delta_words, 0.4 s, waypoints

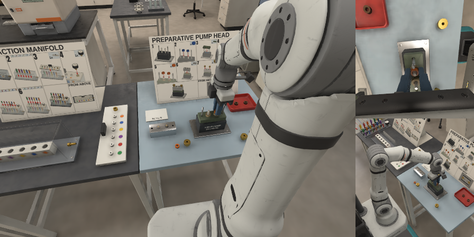R 154 471 473, 1 100 0, 17 -1 -98, 17. Camera 1423, 0 74 67, 100 0 0

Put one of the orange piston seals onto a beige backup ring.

R down 3 tipaway 1 open 15
